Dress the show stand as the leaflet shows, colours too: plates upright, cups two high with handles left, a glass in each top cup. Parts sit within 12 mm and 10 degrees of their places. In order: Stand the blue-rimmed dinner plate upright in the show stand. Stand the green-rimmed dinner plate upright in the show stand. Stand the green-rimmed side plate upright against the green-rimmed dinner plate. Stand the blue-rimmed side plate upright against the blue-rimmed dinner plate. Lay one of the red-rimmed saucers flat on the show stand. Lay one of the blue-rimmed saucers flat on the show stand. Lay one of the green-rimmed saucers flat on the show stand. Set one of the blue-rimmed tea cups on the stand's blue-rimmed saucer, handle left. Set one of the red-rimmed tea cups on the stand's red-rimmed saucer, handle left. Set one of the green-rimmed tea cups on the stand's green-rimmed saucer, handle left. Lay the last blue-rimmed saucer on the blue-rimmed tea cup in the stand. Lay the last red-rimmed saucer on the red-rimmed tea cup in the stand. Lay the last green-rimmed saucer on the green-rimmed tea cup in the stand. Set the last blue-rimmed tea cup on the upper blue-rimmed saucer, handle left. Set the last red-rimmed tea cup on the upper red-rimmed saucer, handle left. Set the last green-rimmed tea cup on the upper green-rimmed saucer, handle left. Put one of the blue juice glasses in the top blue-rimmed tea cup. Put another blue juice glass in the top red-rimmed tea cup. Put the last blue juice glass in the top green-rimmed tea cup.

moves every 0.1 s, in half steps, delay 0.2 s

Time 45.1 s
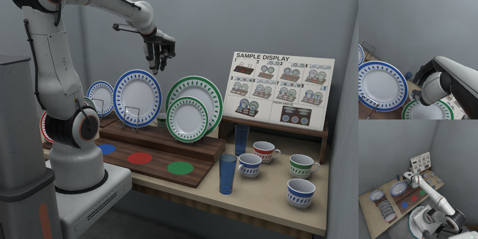C521 R474567583505598521537479590022t521545676i534588678m509588678r486558593l470555584e421495444

R417490566
R417492570
R419502570
R421508571
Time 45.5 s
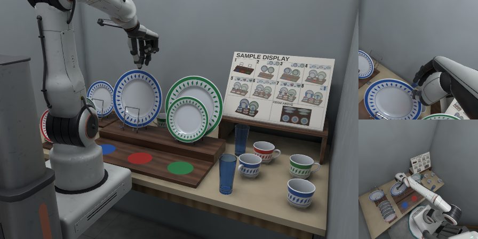C521 R456565598504598521537479591022t521545676i534588678m509588678r486558593l470555584e426494451

R425514571
R425520571502500500500
R425526571
R429530569504502498500
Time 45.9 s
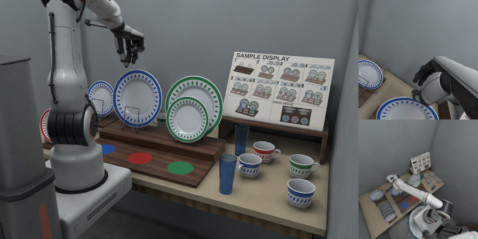C521 R438567614504598520537479591022t521545676i534588678m509588678r486558593l470555584e427494464

R431536570
R431540570504502498500
R433542568504502498500
R433544568504502498500
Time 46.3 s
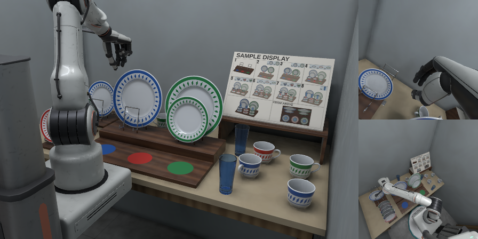C521 R422575630506598521538478590022t521545676i534588678m509588678r486558593l470555584e424497481

R435546568504502498500
R435548566504502496500
R442546561506502497500
R449544551506502497500
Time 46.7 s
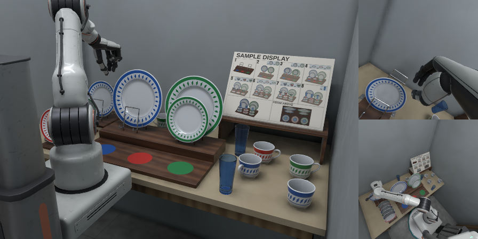C521 R407585645508597522539476589022t521545676i534588678m509588678r486558593l470555584e418505498

R464536537504502498500
R478524522504502498500
R495508508
R500500500
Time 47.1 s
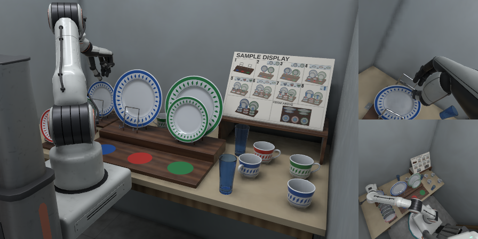C521 R397594655511596524540474588022t521545676i534588678m509588678r486558593l470555584e411514511

hold
hold
hold
hold
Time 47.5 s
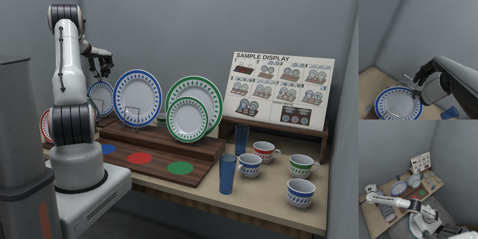C521 R396595656512596525540472588022t521545676i534588678m509588678r486558593l470555584e410516513

R504496496
hold
R502496496
hold
hold
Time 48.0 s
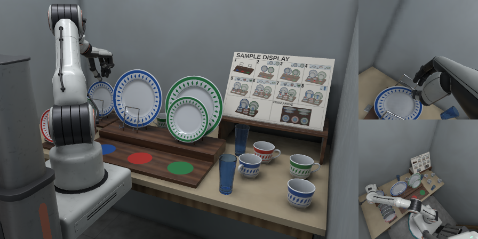C521 R397595656512596525540472587022t521545676i534588678m509588678r486558593l470555584e410516512

R501502494
R499510492
R497520492500500502500
R495528491
R499532492
R501528494t500502500i500498500m500498500
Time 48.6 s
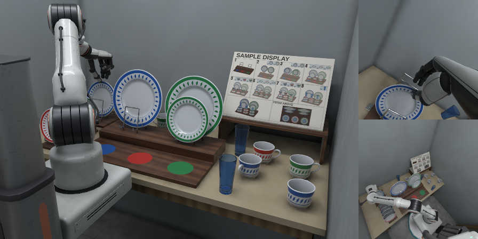C521 R396597655511596525540473587022t521545676i534588678m509588678r486558593l470555584e410515512

R500520496t500504500i500496500m500496500
R500510496i500496500m500496500
Rt500504500i500496500m500495500
Rt500503500i500496500m500495500
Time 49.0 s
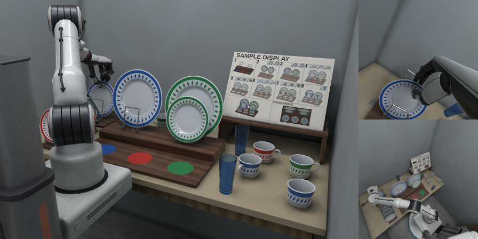C521 R396604654511596525540473588018t521547676i534586678m509586678r486558593l470555584e410516513

Rt500503500i500495500m500495500
R500498498t500503500i500495500m500501500
Rt500503500i500495500m500502500
Rt500504500i500499500
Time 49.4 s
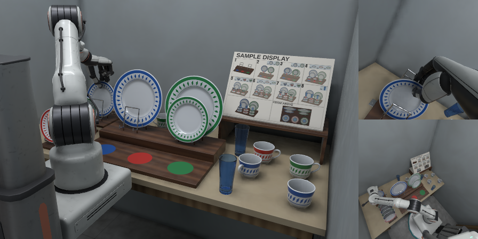C521 R396604654511596525540473588008t521551676i534581678m509580678r486558593l470555584e410516513

Rt500504500
Rt500504500
Rt500502500
Rt501512496i498491497m499493497r500500498l500501499
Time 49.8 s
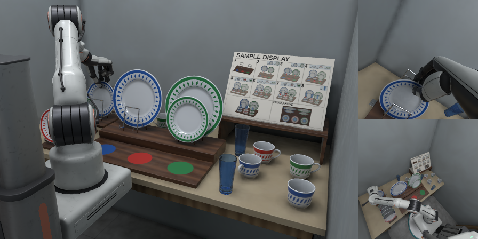C521 R396604654511596525540473588004t521555676i534579678m509582678r486558593l470555584e410517513

Rt503526489i496484494m499487494r500500496l501500496
Rt505536482i495479491m499483491r500500496l501501496
Rt505535483m499485492r500500496l501501496
Rr500500496l501501496
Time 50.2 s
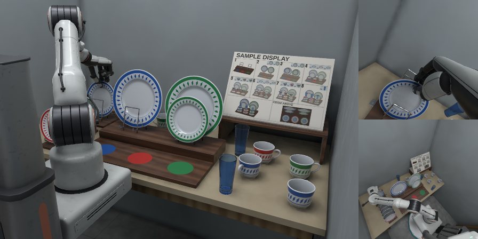C521 R396605654511596525540473588000t521558676i534577678m509579677r486557591l470556582e410517513

R502494498m499485493r500501496
R502492498r500501496l500501497
Rr500501496l500501497
hold
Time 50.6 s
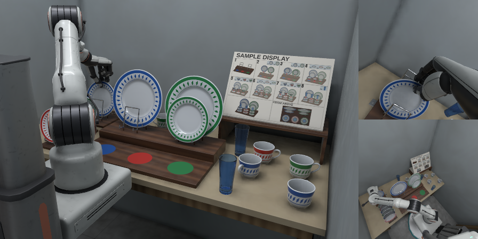C521 R396604654511596525540473588000t521559675i534577678m509579676r486558586l470557577e410517513

Rt504534484r499501497l500501497
R500496498
R500494498r499502498l500501498
R500490496
R501480494
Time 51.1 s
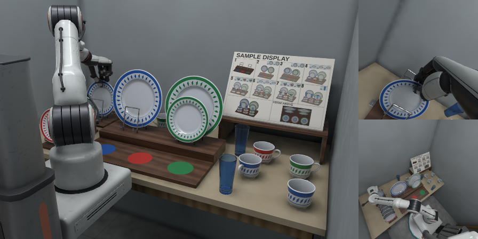C521 R396604654511596525540473588000t521559675i534577678m509578677r486559581l469559573e410517513

R499464492r500501499
R497446492
R497428492
R501418492
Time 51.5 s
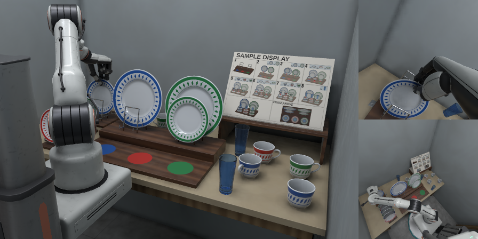C521 R396601654511596525540473588000t521559675i534577678m509578677r485560580l469559572e410515512

R503416494
R505420490
R508424479498498502500
R512432455495498506500
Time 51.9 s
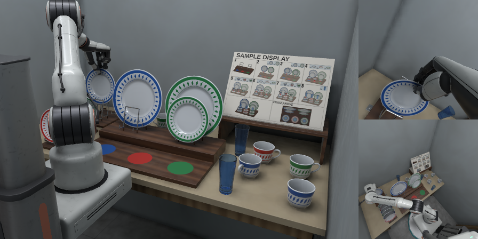C521 R395585653511596525540473587000t521559675i534577678m509578677r486561580l469559572e411512508

R513440429493498507500
R515454409491498507500
R520462399491498507500
R528472398491500507500
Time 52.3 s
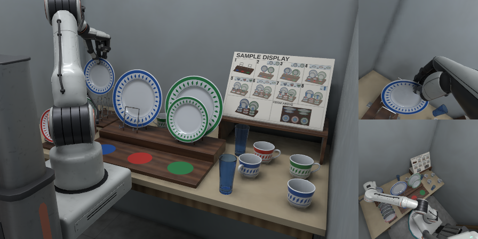C521 R397571644508597522540476589000t521559675i534577678m509578676r486561580l469559572e414506499

R538482397493500505500
R548492402494500501500
R557502407
R565510412498502498500
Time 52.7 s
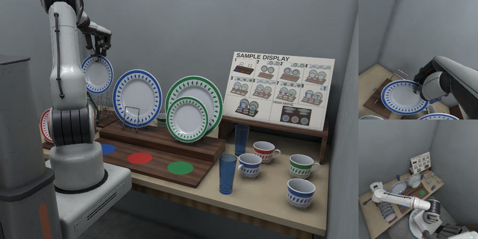C521 R402565623503598519540482590000t521559675i534576678m509578676r486561580l469559572e420497479

R571516414500502496500
R574520417501502494500
R576524419503502494500
R576530423505502494500
